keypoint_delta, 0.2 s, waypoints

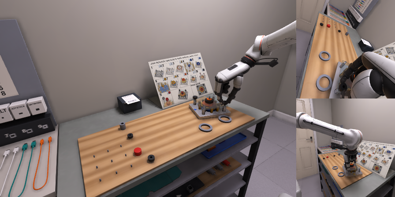R 364 367 707, -3 100 -1, -100 -2 7, 5, tips 12 48 177, 30 85 178, 10 63 98, -14 59 87, -31 57 79. Base. Camera 1257, -3 42 91, 100 8 0

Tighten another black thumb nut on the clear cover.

R500500500505499499496499499t510497500i492504500m500500499r500500500l500500500 B500500500
